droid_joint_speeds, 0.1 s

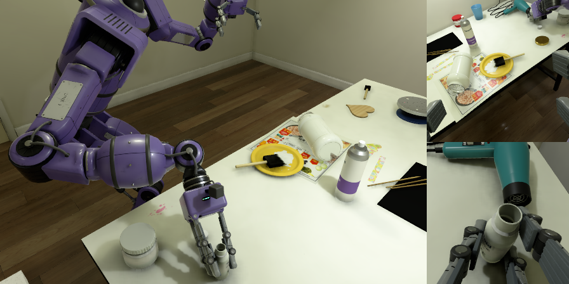R joints -1 66 26 115 14 -79 -96, 452 -669 795, 35 -73 -59, -90 -43 0, 32. L joints 64 60 17 127 -74 85 -7, 497 104 1086, 23 -82 -52, -96 -29 2, 128. Torso joints 309. Camera 458 -1057 1383, -5 82 -57, 100 6 0

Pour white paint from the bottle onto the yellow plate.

[0.06, 0.11, 0.05, 0.19, 0.11, -0.28, 0.02, 0.76, -0.01, 0.00, 0.01, -0.01, 0.01, 0.00, -0.01, 0.00, 0.000]
